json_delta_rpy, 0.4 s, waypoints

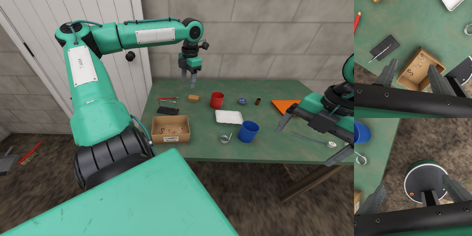R 493 89 257, 0 0 -100, 0 -100 0, 110. L 445 543 238, 0 0 -100, -3 -100 0, 60. Camera 98 74 549, 38 63 -68, 85 -52 0

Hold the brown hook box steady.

{"right": {"position": {"x": -0.4, "y": 0.8, "z": 0.2}, "rotation": {"roll": 0.0, "pitch": -0.1, "yaw": 0.0}}, "left": {"position": {"x": -53.6, "y": -19.7, "z": -46.8}, "rotation": {"roll": 0.2, "pitch": -0.2, "yaw": -26.0}, "grip": 0.27}}
